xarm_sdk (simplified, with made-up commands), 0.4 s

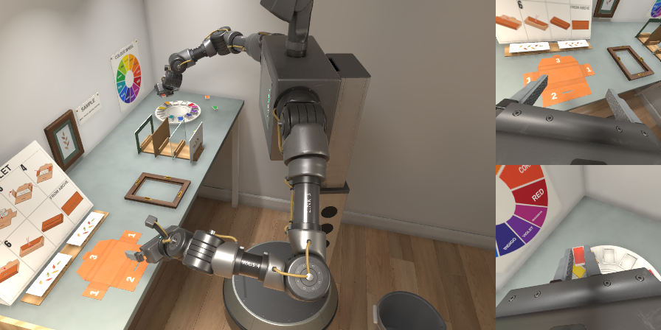R 566 -696 95, 36 -66 -66, -88 -48 -1, 21. L 498 342 141, 61 -58 -54, -70 -72 -2, 110. Base. Camera 288 1065 961, -8 -79 -61, -100 8 3
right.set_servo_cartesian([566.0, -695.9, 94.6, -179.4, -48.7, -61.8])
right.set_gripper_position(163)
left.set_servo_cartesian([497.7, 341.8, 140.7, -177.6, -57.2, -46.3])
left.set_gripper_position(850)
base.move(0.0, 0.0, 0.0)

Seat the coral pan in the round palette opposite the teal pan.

right.set_servo_cartesian([526.9, -709.8, 91.9, -180.0, -48.8, -79.3])
right.set_gripper_position(119)
left.set_servo_cartesian([497.4, 341.9, 140.9, -177.6, -57.2, -46.3])
